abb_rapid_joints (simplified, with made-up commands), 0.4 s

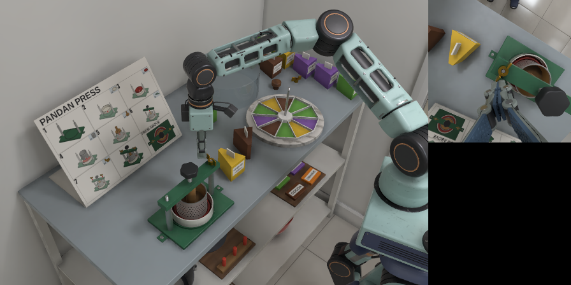R joints 32 63 80 87 -62 82 21, 566 105 1028, 0 0 -100, -50 87 0, 0. Torso joints 408. Base. Camera 125 907 1941, 32 -65 -69, -89 -45 0
MoveAbsJ [32.5,63.1,79.8,87.4,-62.4,82.1,20.9], v10, fine, tool0;
g_MoveTo 0.0;
Set_torso [408.0];
Set_base [0.0,0.0,0.0];

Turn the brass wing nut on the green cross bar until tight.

MoveAbsJ [39.8,61.8,82.3,95.7,-62.5,80.4,16.0], v150, fine, tool0;
Set_base [0.1,0.0,0.0];
